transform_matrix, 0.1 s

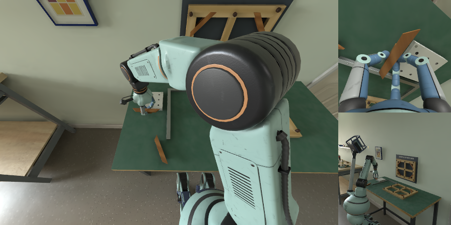R 400 338 60, 1 0 -100, 100 -3 1, 15, tips 0 -21 147, 8 9 143, -9 9 143. Base. Camera 49 211 560, 55 1 -83, 1 -100 0
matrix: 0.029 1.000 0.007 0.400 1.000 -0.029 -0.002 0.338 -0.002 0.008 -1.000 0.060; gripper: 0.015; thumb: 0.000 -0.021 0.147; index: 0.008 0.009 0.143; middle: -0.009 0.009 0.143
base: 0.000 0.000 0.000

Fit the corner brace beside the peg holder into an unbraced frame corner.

matrix: 0.116 0.993 0.007 0.394 0.993 -0.116 -0.003 0.286 -0.002 0.008 -1.000 0.068; gripper: 0.000; thumb: 0.000 -0.010 0.142; index: 0.005 0.003 0.140; middle: -0.006 0.003 0.140
